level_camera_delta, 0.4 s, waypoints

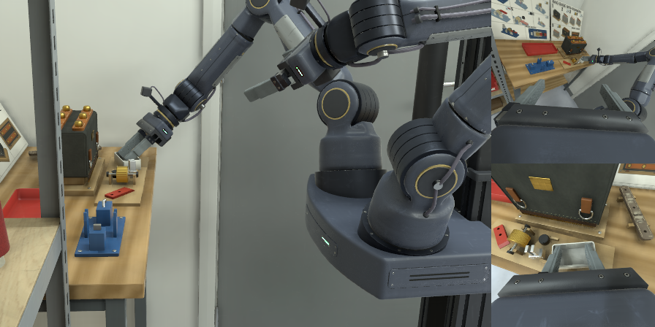R -283 512 1643, -69 64 -34, -44 0 90, 46. L 51 197 1099, -60 45 66, 53 -40 75, 110. Base. Camera 551, 1 30 95, 100 -3 0

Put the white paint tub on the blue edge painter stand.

R499502500500500500521 L500500500500500500500 B500500500
